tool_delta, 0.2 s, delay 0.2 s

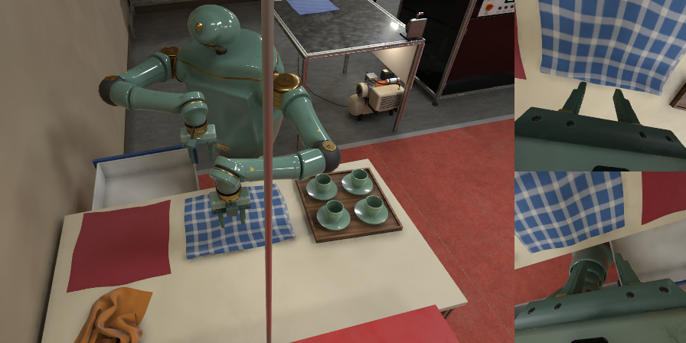R -205 811 915, 0 100 0, -99 0 -17, 51. L -95 861 684, 0 100 1, 98 0 19, 50. Base. Camera 1774, -2 69 72, 100 2 0

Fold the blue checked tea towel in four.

R500500500 L500500500 B501498535
